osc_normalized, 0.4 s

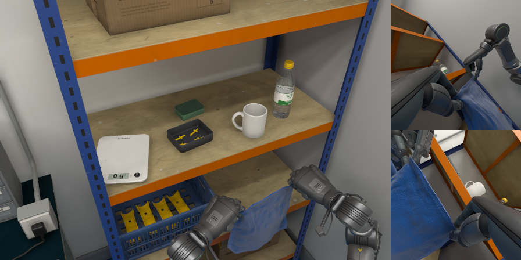R 556 -382 831, 67 -23 -70, 73 35 59, 0, tips 17 45 148, 20 62 150, 7 54 75, -12 51 66, -26 50 60. L 546 -167 819, 34 -71 -61, -18 59 -79, 0, tips 18 -45 149, 20 -62 150, 7 -53 75, -12 -51 66, -26 -50 60. Camera -6 252 1682, 71 -34 -62, -45 -89 -2

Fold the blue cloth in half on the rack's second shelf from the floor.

[0.268, -0.203, -0.026, 0.073, -0.312, -0.279, 1.00, 0.000, 0.000, 0.000, 0.000, 0.000, 0.000, 0.000, 0.000, 0.000, 0.000, 0.000, 0.000, 0.000, 0.000, 0.000, 0.281, -0.188, -0.022, -0.164, -0.040, 0.163, 1.00, 0.000, 0.000, 0.000, 0.000, 0.000, 0.000, 0.000, 0.000, 0.000, 0.000, 0.000, 0.000, 0.000, 0.000, 0.000]
